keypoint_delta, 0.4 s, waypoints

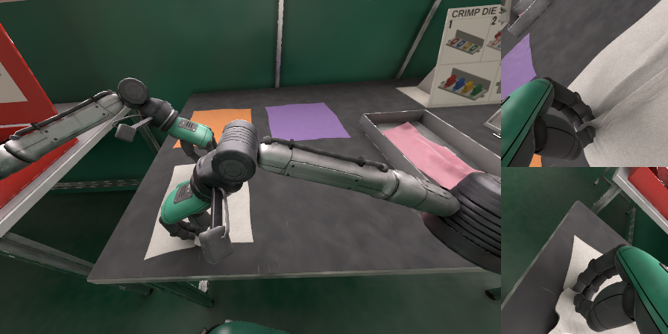R -130 324 142, -1 100 1, -100 -1 -1, 0, tips 17 42 121, 23 56 124, 6 51 123, -10 42 57, -22 41 51. L -147 324 334, 0 100 0, -100 0 -1, 0, tips 17 -44 122, 23 -57 124, 6 -55 124, -10 -43 56, -22 -42 51. Base. Head 12 28. Camera 338, -5 72 70, 100 7 0

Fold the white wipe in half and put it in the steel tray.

R477503500541494499541501499t500510497i499493498m499490497r500500500l500500500 L499503501500499500500499500t500488494i498509497m500505498r500500500l501501501 B500500500
